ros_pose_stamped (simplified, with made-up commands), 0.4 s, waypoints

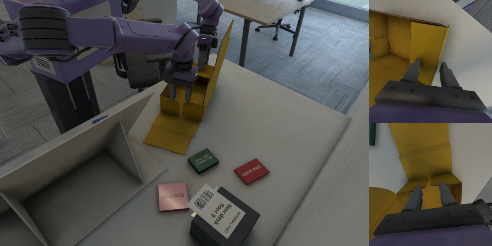R 485 -10 85, 0 0 -100, -99 -15 0, 43. L 461 224 82, 11 -37 -92, -15 91 -38, 50. Base. Camera 775 -587 596, -30 65 -70, 88 47 5
right_pose: {position: {x: 0.4850, y: -0.0103, z: 0.0850}, orientation: {x: -0.758, y: 0.653, z: 0.000, w: 0.002}}
right_gripper: {position: 0.0429}
left_pose: {position: {x: 0.4612, y: 0.2239, z: 0.0824}, orientation: {x: -0.084, y: 0.977, z: -0.190, w: 0.038}}
left_gripper: {position: 0.0500}
base: {forward: 0.0000, left: 0.0000, turn_left: 0.000}

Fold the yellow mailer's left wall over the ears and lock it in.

right_pose: {position: {x: 0.4859, y: -0.0122, z: 0.0768}, orientation: {x: -0.758, y: 0.653, z: 0.001, w: -0.001}}
right_gripper: {position: 0.0438}
left_pose: {position: {x: 0.4600, y: 0.2122, z: 0.0519}, orientation: {x: -0.084, y: 0.979, z: -0.027, w: 0.181}}
